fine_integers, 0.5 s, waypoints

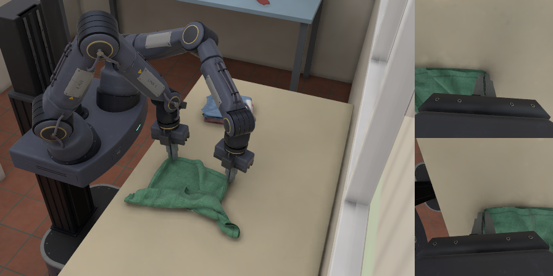R 353 -35 22, 7 0 -100, 100 -1 7, 4. L 557 -61 21, -7 2 -100, 97 -23 -7, 3. Base. Camera 802 -975 996, -25 71 -65, 94 35 2
35323,-3458,2180,21951,21814,717,413,55698,-6050,2101,-24157,-19199,660,257,0,0,0

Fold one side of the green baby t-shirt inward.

35353,-4757,7051,21454,22405,539,646,55798,-6403,7039,-23813,-19919,531,0,3,0,-1
